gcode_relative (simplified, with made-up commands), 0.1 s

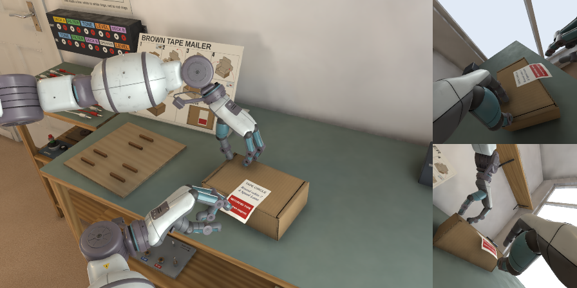R 509 -168 97, 61 -55 -57, 55 -22 80, 18, tips 21 31 153, 23 85 155, 8 54 93. L 714 -97 99, 1 0 -100, -9 100 0, 30, tips 21 -32 153, 30 -83 154, 5 -83 154. Base. Camera 56 -500 710, 66 47 -59, 54 -84 -6

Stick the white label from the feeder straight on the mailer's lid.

T1 G91 G1 X7.2 Y-1.0 Z-4.8 A0.0 B-1.0 C0.2 S26.8
T2 G91 G1 X0.0 Y0.0 Z0.0 A0.0 B0.0 C0.0 S29.7
